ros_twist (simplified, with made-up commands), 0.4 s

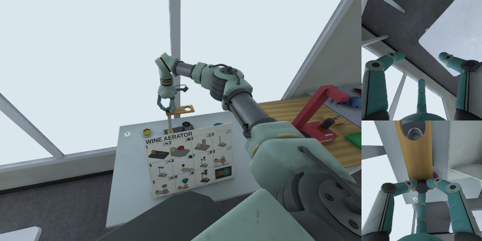R 644 -272 212, 0 0 -100, -58 82 0, 23, tips 0 -19 146, 18 9 145, -16 10 145. L 492 502 277, 1 -1 -100, -84 55 -1, 81, tips 0 48 146, 42 -24 147, -42 -25 147. Base. Head -29 44. Camera 99 -39 689, 63 -36 -69, -49 -87 0

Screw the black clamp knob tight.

right_twist: {linear: {x: 0.001, y: 0.002, z: 0.006}, angular: {x: 0.02, y: -0.01, z: 0.22}}
right_gripper: {position: 0.030}
right_thumb: {thumb_x: -0.003, thumb_y: -0.040, thumb_z: 0.016}
right_index: {index_x: 0.057, index_y: 0.016, index_z: 0.023}
right_middle: {middle_x: -0.036, middle_y: 0.038, middle_z: 0.021}
left_twist: {linear: {x: 0.000, y: 0.000, z: 0.000}, angular: {x: 0.00, y: 0.00, z: 0.00}}
left_gripper: {position: 0.082}
left_thumb: {thumb_x: 0.000, thumb_y: 0.000, thumb_z: 0.000}
left_index: {index_x: 0.000, index_y: 0.000, index_z: 0.000}
left_middle: {middle_x: 0.000, middle_y: 0.000, middle_z: 0.000}
cmd_vel: {linear: {x: 0.000, y: 0.000}, angular: {z: 0.000}}
head: {pan: 0.00, tilt: 0.00}
